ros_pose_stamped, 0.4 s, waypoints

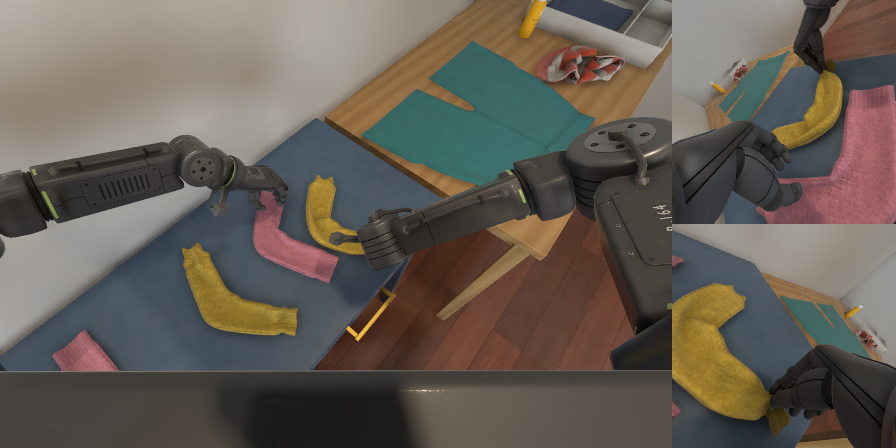R 432 -88 169, 0 1 -100, 96 -29 0, 0, tips 14 34 106, 20 43 106, 4 41 107, -11 38 102, -23 40 92. L 498 142 204, -1 0 -100, -45 89 1, 24, tips 13 -22 104, 18 -58 105, 3 -58 105, -10 -58 102, -23 -60 92. Base. Head 0 60. Camera 121 1 777, 50 0 -87, 0 -100 0
right_pose: {position: {x: 0.4320, y: -0.0883, z: 0.1694}, orientation: {x: -0.804, y: -0.594, z: -0.002, w: 0.002}}
right_gripper: {position: 0.0000}
right_thumb: {thumb_x: 0.0135, thumb_y: 0.0345, thumb_z: 0.1059}
right_index: {index_x: 0.0203, index_y: 0.0434, index_z: 0.1059}
right_middle: {middle_x: 0.0039, middle_y: 0.0414, middle_z: 0.1071}
right_ring: {ring_x: -0.0108, ring_y: 0.0384, ring_z: 0.1021}
right_little: {little_x: -0.0235, little_y: 0.0403, little_z: 0.0919}
left_pose: {position: {x: 0.4983, y: 0.1417, z: 0.2043}, orientation: {x: 0.232, y: -0.973, z: -0.003, w: 0.002}}
left_gripper: {position: 0.0235}
left_thumb: {thumb_x: 0.0129, thumb_y: -0.0216, thumb_z: 0.1041}
left_index: {index_x: 0.0182, index_y: -0.0579, index_z: 0.1051}
left_middle: {middle_x: 0.0031, middle_y: -0.0575, middle_z: 0.1052}
left_ring: {ring_x: -0.0105, ring_y: -0.0581, ring_z: 0.1020}
left_little: {little_x: -0.0235, little_y: -0.0596, little_z: 0.0916}
base: {forward: 0.0000, left: 0.0000, turn_left: 0.000}
head: {pan: -0.002, tilt: 1.049}

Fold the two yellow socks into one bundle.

right_gripper: {position: 0.0001}
right_thumb: {thumb_x: 0.0148, thumb_y: 0.0589, thumb_z: 0.0962}
right_index: {index_x: 0.0165, index_y: 0.0303, index_z: 0.1009}
right_middle: {middle_x: 0.0040, middle_y: 0.0332, middle_z: 0.1027}
right_ring: {ring_x: -0.0108, ring_y: 0.0386, ring_z: 0.1021}
right_little: {little_x: -0.0234, little_y: 0.0411, little_z: 0.0919}
left_pose: {position: {x: 0.5464, y: 0.0763, z: 0.1846}, orientation: {x: 0.350, y: -0.937, z: -0.002, w: -0.001}}
left_gripper: {position: 0.0238}
left_thumb: {thumb_x: 0.0130, thumb_y: -0.0212, thumb_z: 0.1042}
left_index: {index_x: 0.0172, index_y: -0.0579, index_z: 0.1051}
left_middle: {middle_x: 0.0031, middle_y: -0.0574, middle_z: 0.1052}
left_ring: {ring_x: -0.0105, ring_y: -0.0584, ring_z: 0.1020}
left_little: {little_x: -0.0234, little_y: -0.0594, little_z: 0.0916}
base: {forward: 0.0000, left: -0.0001, turn_left: 0.000}
